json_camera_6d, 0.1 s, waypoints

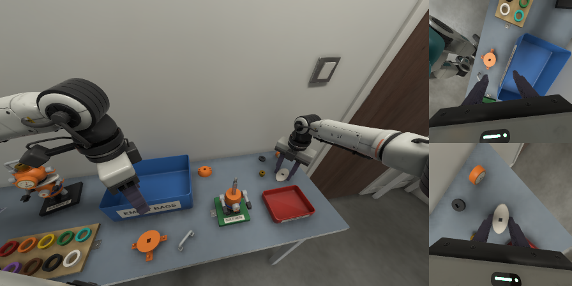R 305 137 637, 0 76 64, 71 46 -54, 45. L -200 141 376, 0 76 64, -63 -50 59, 71. Base. Head 13 40. Camera 528, 0 -77 -64
{"right": {"position": [0.305, 0.137, 0.637], "rotation": [0.707, -0.455, 0.541, 0.707, 0.456, -0.540], "gripper": 0.045}, "left": {"position": [-0.200, 0.141, 0.376], "rotation": [-0.778, 0.403, -0.482, -0.628, -0.503, 0.594], "gripper": 0.071}, "base": [0.000, 0.000, 0.000], "head": [0.230, 0.699]}

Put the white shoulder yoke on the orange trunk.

{"right": {"position": [0.302, 0.117, 0.620], "rotation": [0.709, -0.453, 0.540, 0.705, 0.458, -0.542], "gripper": 0.033}, "left": {"position": [-0.200, 0.141, 0.376], "rotation": [-0.778, 0.403, -0.482, -0.628, -0.503, 0.594], "gripper": 0.071}, "base": [0.000, 0.000, 0.000], "head": [0.234, 0.699]}
